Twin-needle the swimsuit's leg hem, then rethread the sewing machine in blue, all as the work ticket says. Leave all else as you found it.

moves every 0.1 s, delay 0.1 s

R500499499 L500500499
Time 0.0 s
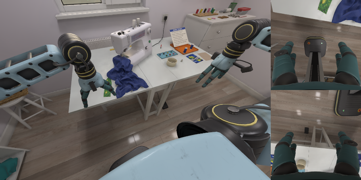C550 R598585338500600500412500452112t519434631i519566631m481566631r481434631e614532263 L458587312500600500588500548112t519566631i519434631m481434631r481566631e402542260 E471551

B502498499
B506491497
B511481494
R501501501 L501500501 B517471491
B523463488
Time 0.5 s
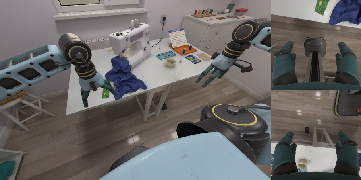C550 R598584338500600500412500453112t519434631i519566631m481566631r481434631e615532264 L459587312500600500588500547112t519566631i519434631m481434631r481566631e403542262 E471551

B528456485
B531449483
B534444481
B536441480
B537440480
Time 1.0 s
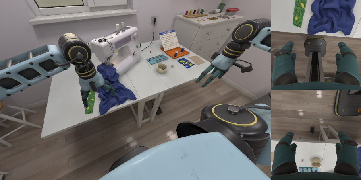C550 R598585338500600500412500453112t519434631i519566631m481566631r481434631e612532261 L458587312500600500588500547112t519566631i519434631m481434631r481566631e401542257 E471551

B536440480
B535442481
B534445482
B531449483
B527455485
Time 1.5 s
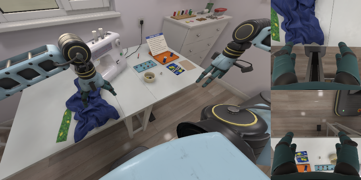C550 R598585338500600500412500453112t519434631i519566631m481566631r481434631e612532260 L458587312500600500588500547112t519566631i519434631m481434631r481566631e400542257 E471551

B523463487
B518472490
B512481494
B506491497
hold
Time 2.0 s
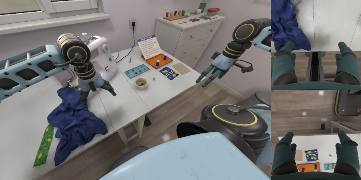C550 R597585337500600500412500453112t519434631i519566631m481566631r481434631e613532261 L458587311500600500588500547112t519566631i519434631m481434631r481566631e401542259 E471551

hold
hold
hold
hold
hold
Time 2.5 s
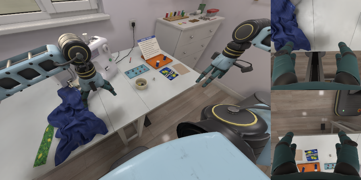C550 R598585338500600500412500452112t519434631i519566631m481566631r481434631e614532263 L458587312500600500588500547112t519566631i519434631m481434631r481566631e402542260 E471551

hold
hold
R500503499e500504501 L500503499e501504501
R500510499e500511501 L500510499e501511501
R500518499e500519501 L500518499e501519501
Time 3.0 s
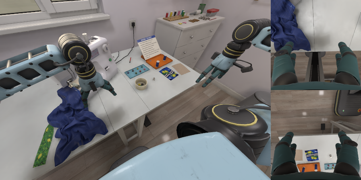C550 R598585338500600500412500453112t519434631i519566631m481566631r481434631e614532263 L458587312500600500588500547112t519566631i519434631m481434631r481566631e402542261 E471551

R499522499e500523501 L499522499e501523500
R499519499e500521501 L499519499e501520500
hold
L500504498
R500500498 L500501498
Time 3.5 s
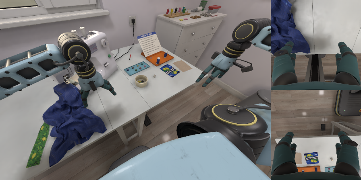C550 R598584338500600500412500452112t519434631i519566631m481566631r481434631e614532263 L458587312500600500588500547112t519566631i519434631m481434631r481566631e402542260 E471551

hold
hold
hold
E503498
E519484
E541465
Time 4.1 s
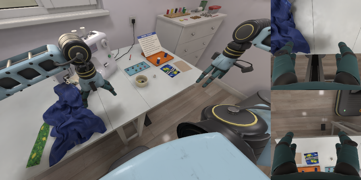C550 R600585336500600500411500454112t519434631i519566631m481566631r481434631e614532261 L460587312500600500589500546112t519566631i519434631m481434631r481566631e403542262 E472550

E556452
E552456
hold
hold
hold
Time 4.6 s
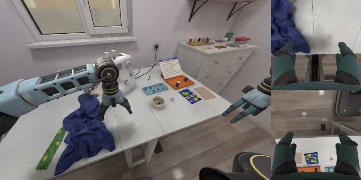C539 R620588310500600500403500474112t519434631i519566631m481566631r481434631e618536233 L478591317500600500597500526112t519566631i519434631m481434631r481566631e412546280 E485539

hold
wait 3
R488497507503498503500t500512500i500488500m500488500r500512500
R475495517507496507500
R459493529512494512500t500511499i500489499m500489499r500511499
R449492536515493515500t500510499i500490499m500490499r500510499
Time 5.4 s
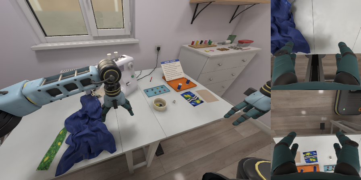C539 R617588311497600503404498473098t519444632i519557632m481557632r481443632e618536233 L479591317500600500597500525112t519566631i519434631m481434631r481566631e412546281 E485539

R442491540517492516500t500511500i500489500m500489500r500511500
R440491542518492517500t500506501i500491501m500491501r500509501
R439490542519491517500t500521499i500469497m500469497r500531497
R439490542520492517500t500507500i500491500m500491500r500509500
R439490543520492516500t500497499i500504499m500504499r500496499
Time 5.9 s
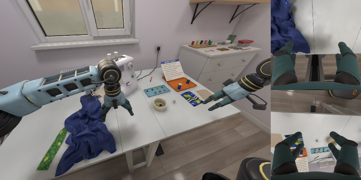C539 R595585328475594523409485461063t519460632i519539632m481539632r481461632e621543241 L479591317500600500597500525112t519566631i519434631m481434631r481566631e412546281 E485539

R438490543521493515500
R438491543521493515500t500494500
R438491542522493515500i500504500m500504500r500496500
R439491543522493515500
R439491543522494515500
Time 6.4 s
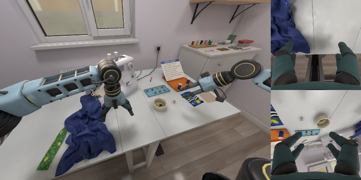C539 R569581347453577544418480446069t519457631i519542631m481542631r481458631e623549252 L479591317500600500597500525112t519566631i519434631m481434631r481566631e412546281 E485539

R438491543522495514500
R438491543523495514500
R438491542524496513500
R438492542524496513500
R438491543524497513500
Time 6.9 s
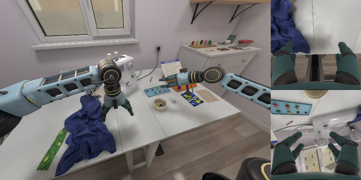C539 R541577368435547560427485433070t519457631i519543631m481543631r481457631e619557274 L479591317500600500597500525112t519566631i519434631m481434631r481566631e412546281 E485539

R438492543524497513500
R438492543524498513500e465528551
R439493542523499513500e460528549
R446493537521500511500
R455495529517500509500
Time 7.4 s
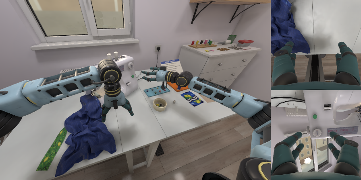C539 R518573385427517567432494427070t519457631i519543631m481543631r481457631e609566290 L479591317500600500597500525112t519566631i519434631m481434631r481566631e412546281 E485539

R472496518511500506500
R487498509
hold
hold
R499499499
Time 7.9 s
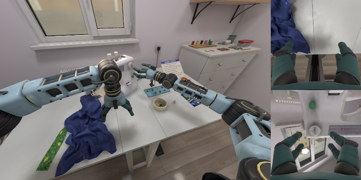C539 R507571393426500568432500426070t519457631i519543631m481543631r481457631e599573299 L479591317500600500597500525112t519566631i519434631m481434631r481566631e412546281 E485539

hold
hold
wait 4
R495500502t500505500i500495500m500495500r500505500
R490500507
R484501513t500505500i500495500m500495500r500505500
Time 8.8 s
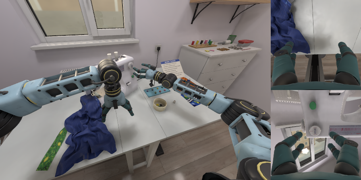C539 R506572395427500568432499427064t519460631i519540631m481540631r481460631e598573300 L479591317500600500597500525112t519566631i519434631m481434631r481566631e412546281 E485539

R480501517t500505500i500495500m500495500r500505500
R479501519t500505500i500495500m500495500r500505500
R480501519500500499500t500505500i500495500m500495500r500505500
R482500517t500505500i500495500m500495500r500505500
R485499513t500505500i500495500m500495500r500505500
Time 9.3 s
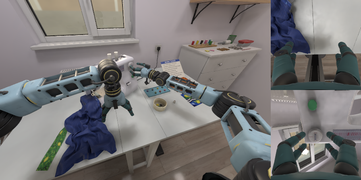C539 R499572402426500568432500426051t519467631i519534631m481534631r481466631e591568306 L479591317500600500597500525112t519566631i519434631m481434631r481566631e412546280 E485539

R488499509t500505500i500495500m500495500r500505500
R492499506t500505500i500495500m500495500r500505500
R495499503t500505500i500495500m500495500r500505500
Rt500505500i500495500m500495500r500505500
Rt500505500i500495500m500495500r500505500
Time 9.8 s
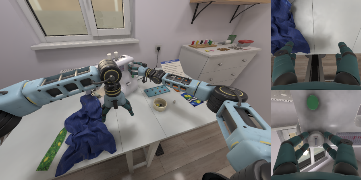C539 R495572406426500568432500426037t519475631i519527631m481527631r481473631e585563310 L479591317500600500597500525112t519566631i519434631m481434631r481566631e412546280 E485539

Rt500505500i500495500m500495500r500505500
Rt500505500i500495500m500499500r500501500
Rt500505500i500495500
R499499498t500500499i500495500
Rt500501499i500499499m500498499r500502499
Rt500509497i500488496m500485496r500514496
